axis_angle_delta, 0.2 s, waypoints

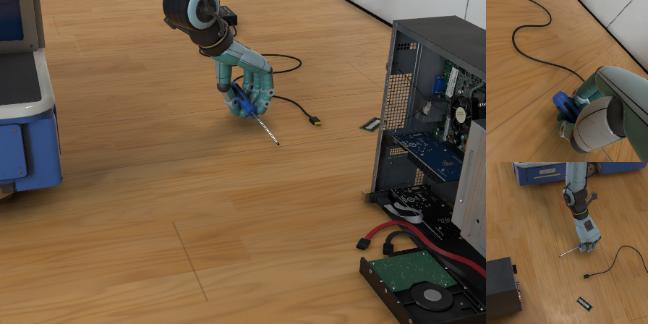R 109 635 27, 0 0 -100, -34 94 0, 0, tips 19 54 144, 24 66 148, 5 60 147, -14 66 143, -33 70 130. Camera 1283 236 573, -83 29 -47, 32 95 3

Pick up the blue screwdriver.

position: 0.0 0.0 3.1; rotation: -0.97 -0.20 0.16 0.1; thumb: 0.2 1.6 -0.7; index: 0.0 -1.4 -0.5; middle: 0.0 -0.2 -0.1; little: 0.1 -0.1 0.0
